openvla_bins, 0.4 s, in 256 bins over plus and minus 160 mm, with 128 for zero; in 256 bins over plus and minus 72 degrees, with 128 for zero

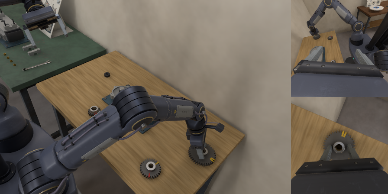R 235 220 941, 30 77 56, -30 63 -71, 52. L -360 -220 858, 47 86 -19, -87 42 -27, 110. Base. Camera 814, 6 -73 -68

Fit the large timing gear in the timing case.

128 128 128 128 128 128 27 128 128 128 128 128 128 255 128 128 128
